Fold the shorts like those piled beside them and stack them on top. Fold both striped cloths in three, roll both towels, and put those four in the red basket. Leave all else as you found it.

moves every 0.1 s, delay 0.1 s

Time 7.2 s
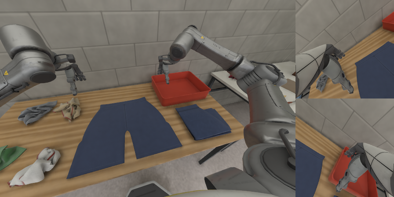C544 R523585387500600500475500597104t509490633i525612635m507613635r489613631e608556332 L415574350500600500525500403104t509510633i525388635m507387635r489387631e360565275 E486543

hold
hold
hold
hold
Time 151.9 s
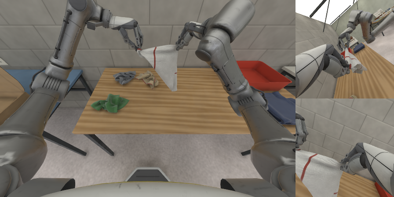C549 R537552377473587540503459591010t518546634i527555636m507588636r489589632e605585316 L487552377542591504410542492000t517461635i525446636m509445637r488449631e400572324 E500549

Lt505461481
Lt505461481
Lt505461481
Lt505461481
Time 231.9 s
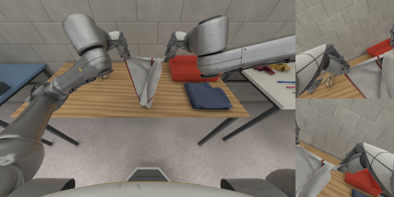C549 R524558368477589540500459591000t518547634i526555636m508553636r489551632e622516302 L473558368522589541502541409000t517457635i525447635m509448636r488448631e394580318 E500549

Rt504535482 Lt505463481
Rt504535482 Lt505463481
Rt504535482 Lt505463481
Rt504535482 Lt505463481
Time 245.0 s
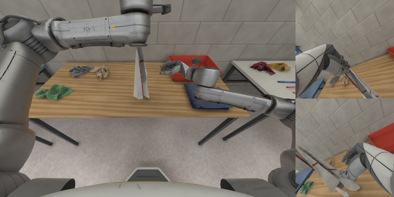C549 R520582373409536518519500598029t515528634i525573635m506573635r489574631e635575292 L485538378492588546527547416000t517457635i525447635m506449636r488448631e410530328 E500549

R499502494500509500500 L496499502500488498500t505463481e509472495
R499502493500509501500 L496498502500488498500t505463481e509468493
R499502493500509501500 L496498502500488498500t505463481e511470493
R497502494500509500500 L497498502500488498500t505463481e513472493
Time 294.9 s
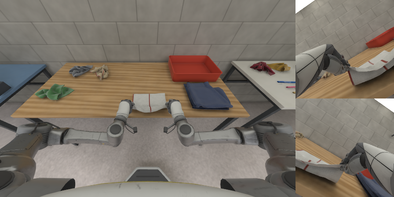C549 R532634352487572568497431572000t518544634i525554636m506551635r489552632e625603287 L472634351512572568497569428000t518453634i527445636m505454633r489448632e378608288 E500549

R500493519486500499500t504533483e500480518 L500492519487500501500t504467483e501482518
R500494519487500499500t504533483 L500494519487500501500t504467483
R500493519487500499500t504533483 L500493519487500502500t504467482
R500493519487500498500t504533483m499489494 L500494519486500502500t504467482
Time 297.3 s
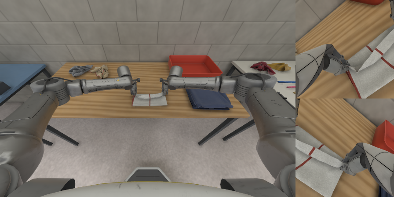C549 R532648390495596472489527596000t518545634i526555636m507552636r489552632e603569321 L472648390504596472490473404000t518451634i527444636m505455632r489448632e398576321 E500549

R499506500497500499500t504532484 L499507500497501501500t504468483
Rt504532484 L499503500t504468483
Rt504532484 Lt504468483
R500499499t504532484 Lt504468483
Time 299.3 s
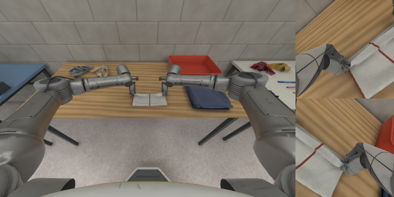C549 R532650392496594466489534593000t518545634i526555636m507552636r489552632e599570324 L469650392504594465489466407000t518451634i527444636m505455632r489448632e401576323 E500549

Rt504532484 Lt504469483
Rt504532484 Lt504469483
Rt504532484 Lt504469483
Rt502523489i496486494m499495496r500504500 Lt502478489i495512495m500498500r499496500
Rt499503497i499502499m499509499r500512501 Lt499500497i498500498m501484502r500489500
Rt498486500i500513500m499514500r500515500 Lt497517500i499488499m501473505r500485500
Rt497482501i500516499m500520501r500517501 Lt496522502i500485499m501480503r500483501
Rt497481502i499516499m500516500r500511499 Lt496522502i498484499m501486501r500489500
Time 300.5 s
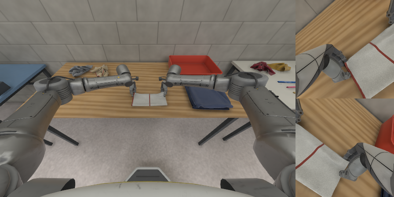C549 R532650392496594466489534593028t515528634i525573635m506573635r489573631e598570324 L469650392504594465489466407029t515472634i525427635m506428635r489428632e401576323 E500549

Lt500499500
R500499501 L500499501
R499500505501501500500 L502500505501500500500
R498500509502501500500 L504501509502500500500
R498501511503500500500 L504501511503500500500
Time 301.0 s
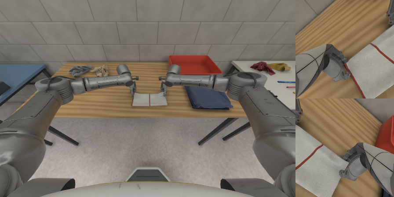C549 R532651394496594466490533594027t515529634i525572635m506573636r489573631e598570324 L469650393504594466489467406027t515471634i525428635m506428635r489428632e402576323 E500549

R498500511503500500500 L503500511504499500500
R499500510504500500500 L501499511504499500500
R500498511505500500500 L501499510505500499500
R500499511505500501500 L500499511505500499500
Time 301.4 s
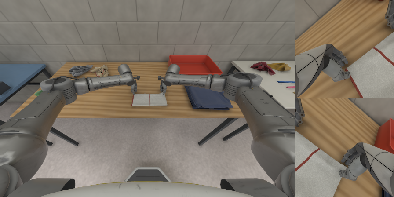C549 R531651399496596471489529595027t515529634i525572635m506573636r489573631e595571325 L470651399504595470490471405027t515471634i525428635m506428635r489428632e405577324 E500549

R500499511505501501500 L499499511505500500500
R500499511505501501500e494502502 L500499511505500500500e506499502
R500495512506500500500 L500495512506499499500
R500487513508500500500 L500487513508499499500
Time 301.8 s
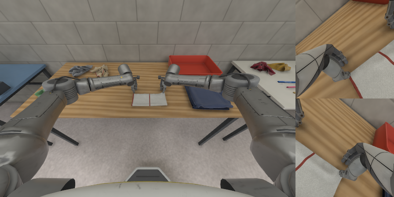C549 R531651404495597477490522597027t515529634i525572635m506573636r489573631e594572325 L470651404505597477490478403027t515471634i525428635m506428635r489428632e406578324 E500549

R500482513509501501500 L499482513509499499500
R501479513509501501500 L500480513509500499500
R501477511508501501500 L499477511508499499500
R503470506507500501500 L497470506507499500500
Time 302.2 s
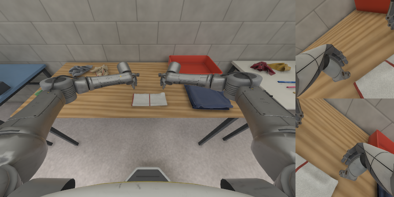C549 R531644411494599489490511599027t515529634i525572635m506573636r489573631e595571325 L470644410506599489491489401027t515471634i525428635m506428635r489428632e405576324 E500549

R505465502507500501500 L495464502506500500500
R505462500506500500500e511484497 L494462500506500499500
R504469500505501500500e507485499 L496469500505500499500
R502483500 L498483500
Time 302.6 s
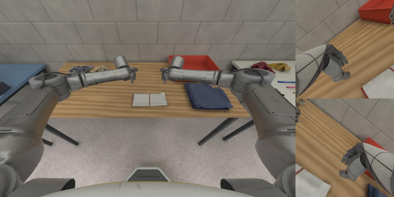C549 R533630413493600498491501600027t515529634i525572635m506573636r489573631e600566324 L468630412507600498491499400027t515471634i525428635m506428635r489428632e400572324 E500549

hold
hold
hold
L499499498
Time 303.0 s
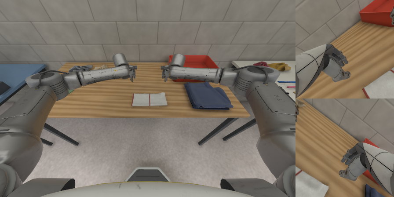C549 R533628413493600499491500600027t515529634i525572635m506573636r489573631e601563323 L468627413507600499491500400027t515471634i525428635m506428635r489428632e399570323 E500549

R500498498
R499498498 L499499498
R499498498 L499499498
hold
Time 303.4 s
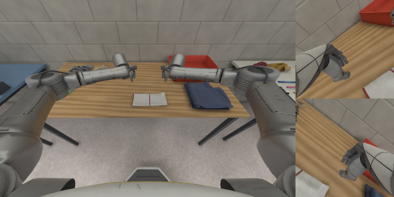C549 R533628413493600499491500600027t515529634i525572635m506573636r489573631e601563324 L468627412507600499491500400027t515471634i525428635m506428635r489428632e399570323 E500549

hold
hold
R506493483501499500500t499496500i500504500m500503500r500504500 L492493482501501500500t499503500i500497500m500497500r500496500e485496493
R513487466502498500500t499493500i500507500m500507500r500507500 L485488466502501500500t499507500i500493500m500493500r500493500e469494484
R516483457503498501500t498490500i500510500m500510500r500510500 L481484456503502500500t498510500i500490500m500490500r500490500e462495478
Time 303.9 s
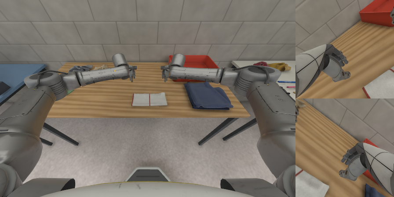C549 R534627410493600500491500600028t515528634i525573635m506573636r489574631e603563322 L467627410507600499491500400028t515471634i525427635m506427635r489427632e396569321 E500549

R516484456502497501500 L482483456503503499500e465494478
R516485458502497500500 L481485458502503499500e467493477
R516486459501498500500 L481486459501502499500e469492476
R516486459501498500500 L482486459501502500500e470490475
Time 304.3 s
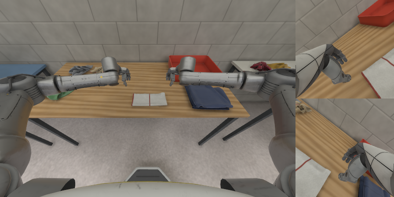C549 R540621394493600504487495599048t513519634i525583635m506583636r489583631e619560313 L459621394507600504488505401048t513481634i525417635m506417635r489417632e380567312 E500549

R516486458502497501500 L482484458502503500500e470487473
R516485457502497501500 L481484457502503500500
R515485460501498500500 L482485460
R509491474500499500500 L489491474500501500500
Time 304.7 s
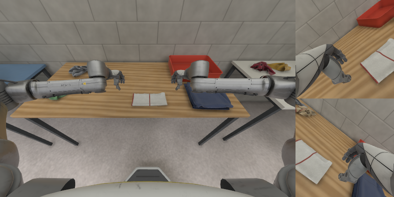C549 R547614378492599507484491598048t513519634i525583635m506583636r489584631e631556301 L451614377508599508485509402048t513481634i525417635m506417635r489417632e367562300 E500549

L496496490
hold
R501500501
hold
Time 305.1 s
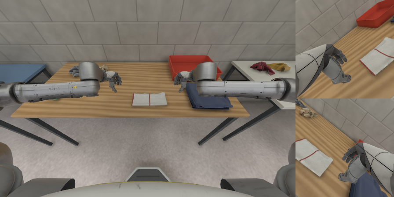C549 R549612372491599508483491598048t513519634i525583635m506583636r489584631e634554297 L449612371508599508484509402048t513481634i525417635m506417635r489417632e363560296 E500549

hold
L500498497
R501499498 L501499498
R501499499
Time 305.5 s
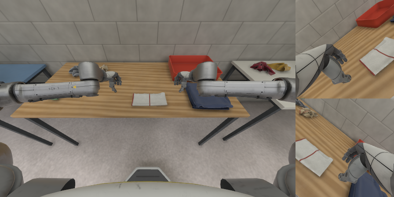C549 R549612371491599507483491598048t513519634i525583635m506583636r489584631e635554297 L449612371508599507484509402048t513481634i525417635m506417635r489417632e363560296 E500549

hold
hold
hold
B501502500
B503507500
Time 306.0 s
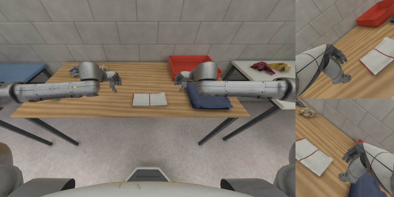C549 R549612371491599507483491598048t513519634i525583635m506583636r489584631e635554297 L449612371508599507484509402048t513481634i525417635m506417635r489417632e363560296 E500549

B506514500
B510521500
B514529500
B517536500
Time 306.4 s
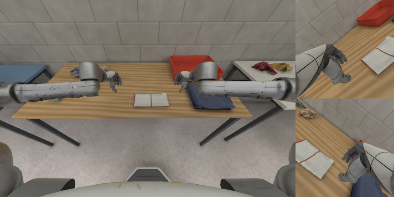C549 R549612372491599507483491598048t513519634i525583635m506583636r489584631e634554297 L449612371508599508484509402048t513481634i525417635m506417635r489417632e362560297 E500549

B520543501
B522549501
B525554501
B527558500
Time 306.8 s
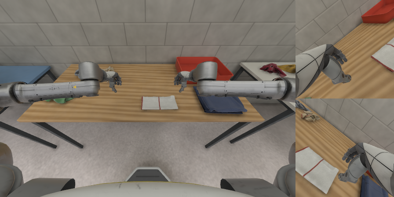C549 R549612371491599507483491598048t513519634i525583635m506583636r489584631e634554297 L449612371508599507484509402048t513481634i525417635m506417635r489417632e363560296 E500549

B529562500
B530564501
B531567501
B531568501
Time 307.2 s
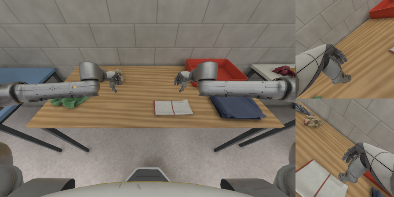C549 R549612371491599507483491598048t513519634i525583635m506583636r489584631e634554297 L449612371508599507484509402048t513481634i525417635m506417635r489417632e363560296 E500549

B531568500
B532568501
B531566501
B529564501
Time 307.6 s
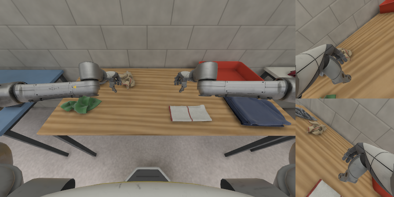C549 R549612371492599507483491598048t513519634i525583635m506583636r489584631e635554297 L449612371508599507484509402048t513481634i525417635m506417635r489417632e364560296 E500549

B528560500
B526556500
B524551501
B521545501
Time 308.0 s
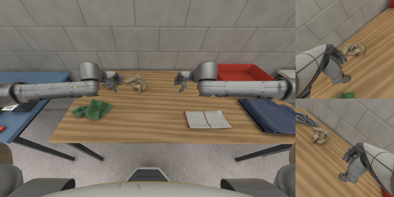C549 R549612371492599507483491598048t513519634i525583635m506583636r489584631e635553297 L449612371508599507484509402048t513481634i525417635m506417635r489417632e364560296 E500549

B518539500
B515533500
B512526500
B509519500
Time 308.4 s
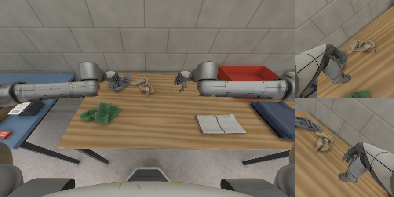C549 R550612371492599507483492598048t513519634i525583635m506583636r489584631e636553296 L449612371508599507484508402048t513481634i525417635m506417635r489417632e364560296 E500549

B505511500
hold
hold
hold
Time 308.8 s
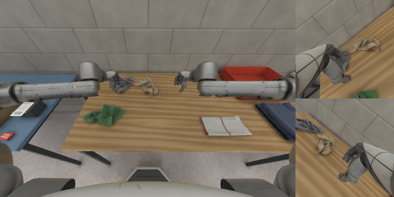C549 R550612371492599507483492598048t513519634i525583635m506583636r489584631e636553296 L449612371508599507484508402048t513481634i525417635m506417635r489417632e364560296 E500549

hold
hold
hold
hold
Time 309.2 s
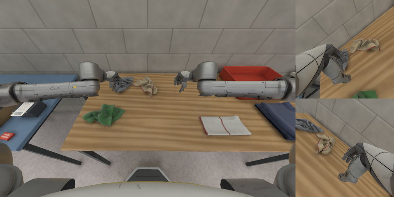C549 R549612371491599507483491598048t513519634i525583635m506583636r489584631e635554297 L449612371508599507484509402048t513481634i525417635m506417635r489417632e363560296 E500549

hold
L513502500502505503500t500497500i500501500m500501500r500501500
L524506502504511507500t501494500i500504500m500504500r500505500
L531508504506514509500t501491500i500508500m500508500r500508500
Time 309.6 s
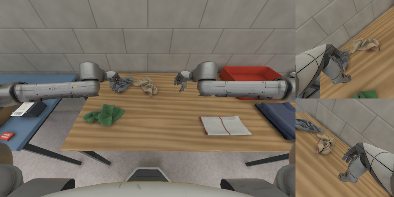C549 R549612371491599507483491598048t513519634i525583635m506583636r489584631e635554297 L450613371507599508482509402048t513481634i525417635m506417635r489417632e364560297 E500549

L531508504506514508500t501495500i500510500m500510500
L531508502505513508500t501496500i500505500m500505500r500506500
L530508502505513508500t501496500i500505500m500505500r500505500
L530508502506513508500e523506520
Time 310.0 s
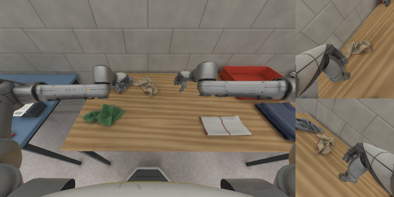C549 R549612371491599507483491598048t513519634i525583635m506583636r489584631e635554297 L462616373497599515462513408031t515473634i525427635m506427635r489425632e372565306 E500549

L530508502506513508500t500493498i500505499
L530508503506514508500t500499500i500501500
L530508503505514508500
L529508502505513508500
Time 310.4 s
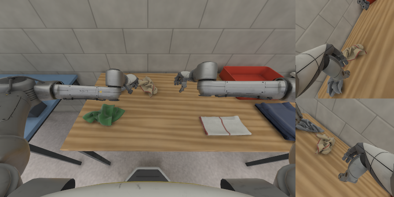C549 R549612371491599507483491598048t513519634i525583635m506583636r489584631e635554297 L475620375489596524443514419021t516467633i525431635m506429635r489429632e382567314 E500549

L529507502505513508500
L529508502506514508500
L529508503506514508500e525499515
L529509502505513508500
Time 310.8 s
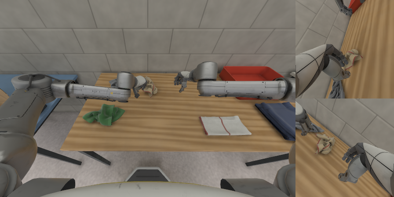C549 R549612371491599507483491598048t513519634i525583635m506583636r489584631e635554297 L487624377483592534427511432024t515470634i525430635m506429635r489429632e391569320 E500549

L528508502505513508500
L528508502505513508500
L529508502505514507500
L529509502506514507500
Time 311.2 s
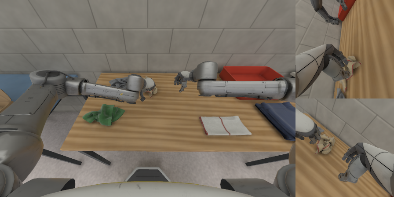C549 R549612371491599507483491598048t513519634i525583635m506583636r489584631e634553297 L499627379479587544415506448024t515470634i525430635m506429635r489429632e402569326 E500549

L526509503505513507500
L515513504503508505500
L503517506e508508501
L495520507e502512498
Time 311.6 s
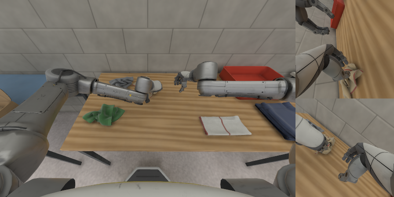C549 R549612371491599507483491598048t513519634i525583635m506583636r489584631e634553297 L509631381479582553407500463024t515470634i525430635m506429635r489429632e411570329 E500549

L495520508e501514497
L495520508e502515497
L496520507e503515497
L497511504e502509498
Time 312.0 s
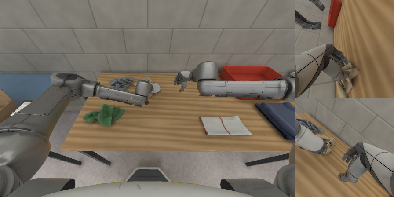C549 R549612371491599507483491598048t513519634i525583635m506583636r489584631e635553297 L508640385479582553407499463024t515470634i525430635m506429635r489429632e412575328 E500549

L498504500e501504499
hold
hold
hold
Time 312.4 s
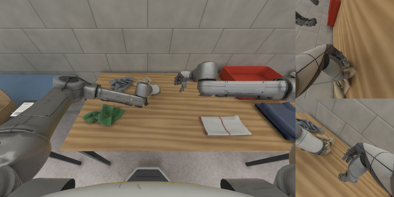C549 R549612371491599507483491598048t513519634i525583635m506583636r489584631e634553297 L507644386479582553407500463024t515470634i525430635m506429635r489429632e412577327 E500549

hold
L499499500
L498499501
hold
L499499500
hold
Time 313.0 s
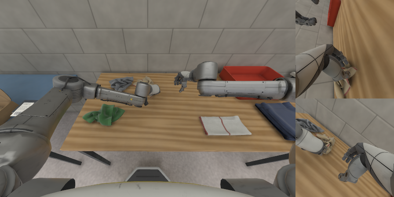C549 R549612371491599507483491598048t513519634i525583635m506583636r489584631e634553297 L507644386479582553407500463024t515470634i525430635m506429635r489429632e412577327 E500549

hold
L498505502
L496511505
L495514507
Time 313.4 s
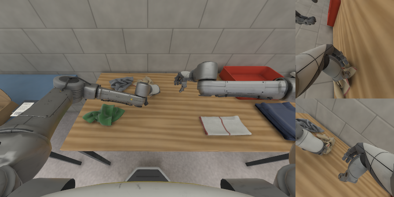C549 R549612371491599507483491598048t513519634i525583635m506583636r489584631e634553297 L507645387479582553407500463024t515470634i525430635m506429635r489429632e413577327 E500549

L496514508
L496514508
L496513506
L497508504
